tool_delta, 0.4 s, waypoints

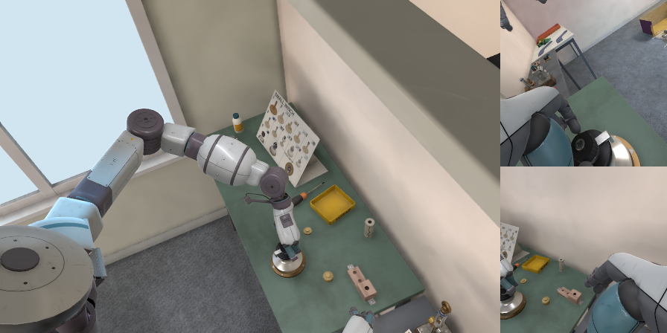R 51 1122 370, -30 88 37, 78 0 63, 119, tips 21 -14 152, 30 130 154, 6 130 155. L -69 1332 730, -2 100 1, -35 -2 93, 29, tips 24 -24 133, 24 -92 135, 9 -55 93. Camera 1438, -11 77 63, 99 15 0

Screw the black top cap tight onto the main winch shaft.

R500500500t500500500 L500503500502499443499t500500500i500500500m500500500
